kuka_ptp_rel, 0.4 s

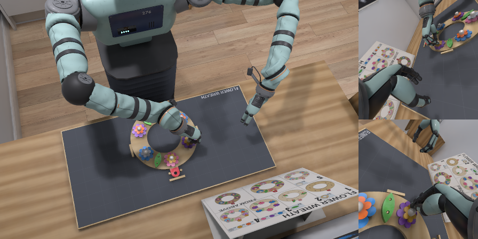R joints 106 25 -110 89 73 -29 61, 497 92 60, 0 0 -100, 57 82 0, 0, tips 13 44 101, 20 40 105, 5 45 106. L joints 58 90 -60 109 112 -46 -5, 488 312 117, 0 0 -100, -71 71 0, 40, tips 12 -13 105, 20 -66 105, 5 -66 105. Torso joints 227. Base. Camera 848 -121 1128, -38 17 -91, 30 95 5

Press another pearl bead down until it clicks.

R: PTP_REL {A1 2.86, A2 1.25, A3 -0.17, A4 2.84, A5 0.98, A6 -0.64, A7 1.61}
R: SET_thumb({thumb_x -0.4, thumb_y -3.0, thumb_z 1.3})
R: SET_index({index_x 0.7, index_y 3.5, index_z 1.2})
R: SET_middle({middle_x 0.5, middle_y 1.4, middle_z 0.1})
L: PTP_REL {A1 0.03, A2 0.39, A3 0.13, A4 0.34, A5 0.16, A6 0.05, A7 0.01}
SET_torso({t1 -1.1})
